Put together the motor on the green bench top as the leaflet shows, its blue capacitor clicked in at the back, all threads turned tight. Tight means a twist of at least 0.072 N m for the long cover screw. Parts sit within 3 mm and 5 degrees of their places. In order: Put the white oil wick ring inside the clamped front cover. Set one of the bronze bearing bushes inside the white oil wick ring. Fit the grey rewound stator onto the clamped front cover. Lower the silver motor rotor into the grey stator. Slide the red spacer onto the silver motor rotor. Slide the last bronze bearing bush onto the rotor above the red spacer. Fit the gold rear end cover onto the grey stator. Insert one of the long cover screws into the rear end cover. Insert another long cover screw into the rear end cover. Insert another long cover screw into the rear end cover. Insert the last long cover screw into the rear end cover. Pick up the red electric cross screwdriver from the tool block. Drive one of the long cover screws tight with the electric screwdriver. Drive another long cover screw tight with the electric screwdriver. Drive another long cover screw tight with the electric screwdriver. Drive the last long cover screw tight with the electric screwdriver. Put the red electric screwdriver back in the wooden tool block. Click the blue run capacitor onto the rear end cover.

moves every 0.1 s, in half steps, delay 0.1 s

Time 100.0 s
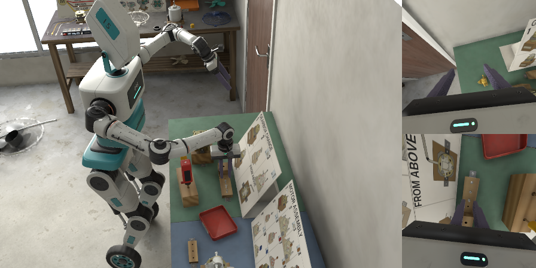C538 R513842600500600499400500494024e446766566 L523786717553585498497500400090e449742781

R500532500
R500518500
hold
hold
R500498500500500500476
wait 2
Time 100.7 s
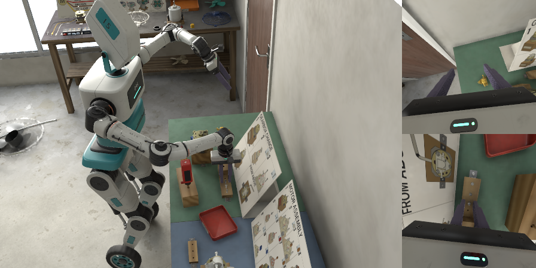C538 R513845600500600499400500493014e446768566 L523786717553585498497500400090e449742781

R500500500
hold
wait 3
R500482500
R498460501500498500500
R499436503500492500500
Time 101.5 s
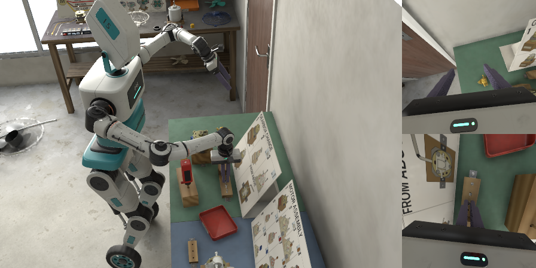C538 R513842600500600499400500493008e446766565 L524786717553585498497500400090e449742781

R496424512500484500500
R486428544500478500500
R475442576501474502500
R470452592499470503500
R467456595498470501500
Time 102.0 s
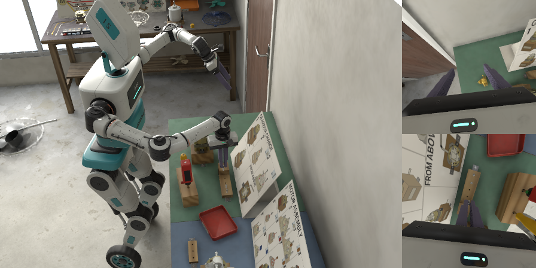C538 R509824612501600499403501474008e449759568 L523786717553585498497500400090e449742781

R467456595500472500500
R468456593503472501500
R468456593501472502500
R469456595501472502500
R469456595500472500500
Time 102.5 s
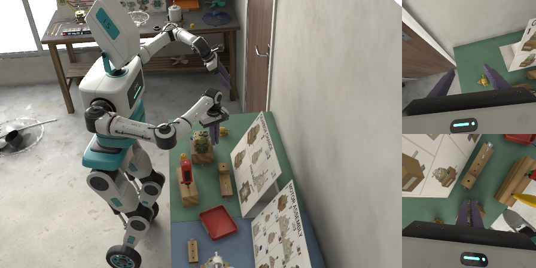C538 R500812638500600499414500449008e454753581 L523786717553585498497500400090e449742781

R468458593500472500500
R471472583500470500500
R477492570501472502500
R488514541503478501500
R495526515502486499500
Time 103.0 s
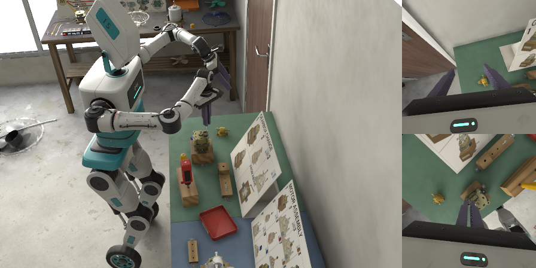C538 R492805660500600499431499428008e457750596 L523786717553585498497500400090e449742781

R499520503
R500506500500498500500
hold
hold
hold
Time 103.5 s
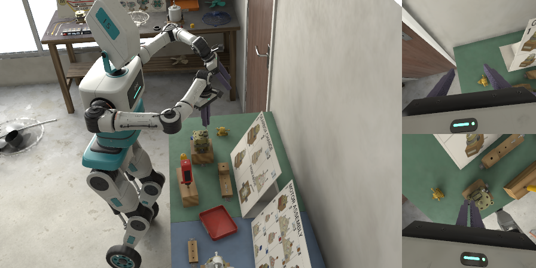C538 R492808661500600499434500425008e457751596 L523786717553585498497500400090e449742781

R500508500
R500514500
R500514500
R502512499
hold
R500502500
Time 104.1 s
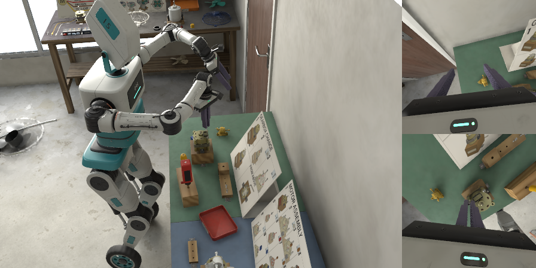C538 R492811661500600499434500425008e457753595 L523786717553585498497500400090e449742781

hold
hold
R500510500
R500518500
R500520500
R500516500
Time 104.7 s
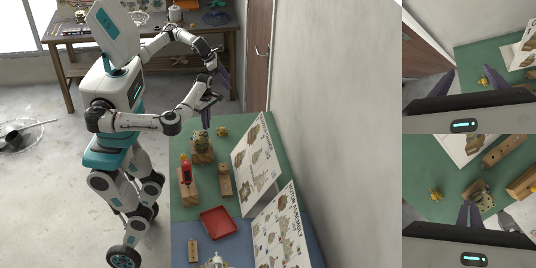C538 R492814661500600499434500425008e457754595 L523786717553585498497500400090e449742781

hold
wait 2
R500500500500500500510
R500500500500500500507
hold
hold
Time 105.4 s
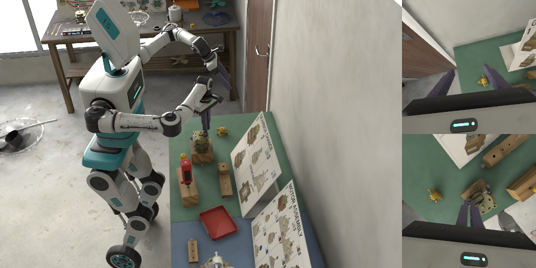C538 R492815661500600499434500425011e457755595 L523786717553585498497500400090e449742781

hold
hold
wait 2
R500482500
R506464498500502500500
R532468488500510500500
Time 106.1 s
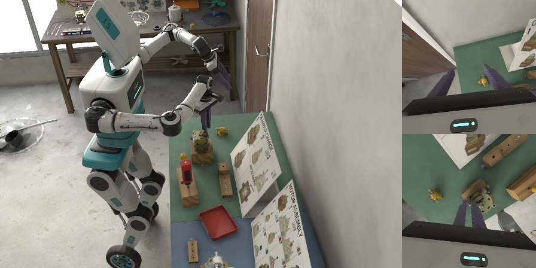C538 R493811661501600499434500425015e457753595 L523786717553585498497500400090e449742781

R561482475500516500509
R581500459500524500500
R582514446500528500500
R561522424501530497500
R535526406501530497500
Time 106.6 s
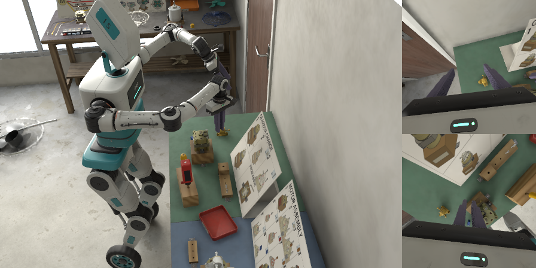C538 R512812645500600500417500444024e457751596 L524786717553585498497500400090e449742781

R516526394499530498500
R504526392500528500500
R501526393500528500500
R499526394500528500500
R499524394500528500500
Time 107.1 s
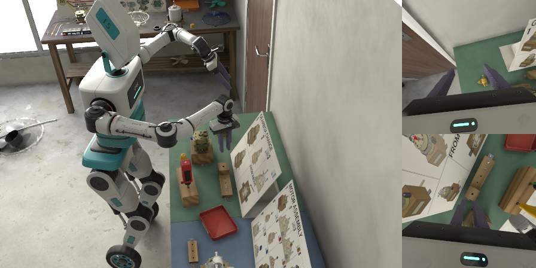C538 R513819618501600500406501467024e452756574 L523786717553585498497500400090e449742781

R500526396500528500500
R499536406500526500500
R501544423500526500500
R500544453498520501500
R500536483498512501500
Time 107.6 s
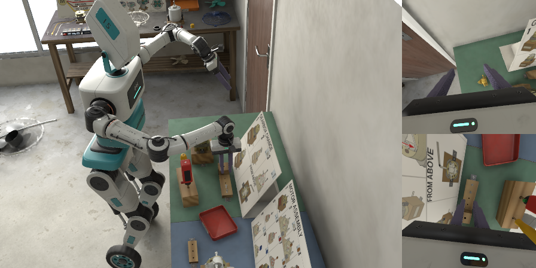C538 R513830595500600500400500491024e446760562 L523786717553585498497500400090e449742781

R501522497500506500500
hold
hold
hold
hold
R499514492
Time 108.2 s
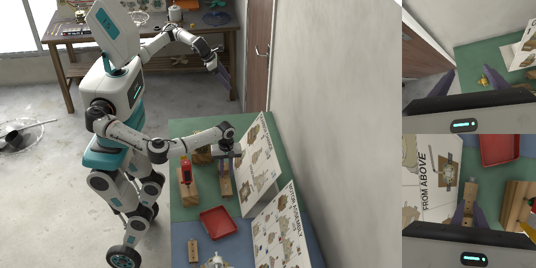C538 R514832595501600500400501493024e446762562 L523786717553585498497500400090e449742781

R498530484498500501500
R498544484
R499548492
R501542497
R500532500
